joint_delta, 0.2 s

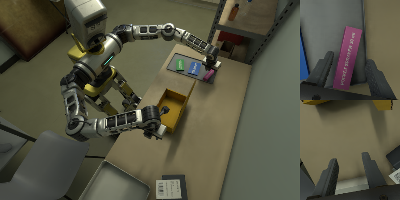R joints 104 37 -87 73 97 -104 -53, 527 -237 211, 0 0 -100, 100 -1 0, 39. L joints 97 27 -122 36 99 -71 85, 638 400 64, 16 28 -95, 96 -25 8, 53. Torso joints 334. Base. Camera 654 -424 908, -28 42 -86, 87 49 -5

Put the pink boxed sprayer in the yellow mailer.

R500501501501500500495500 L475498505493493520504500 B500500500
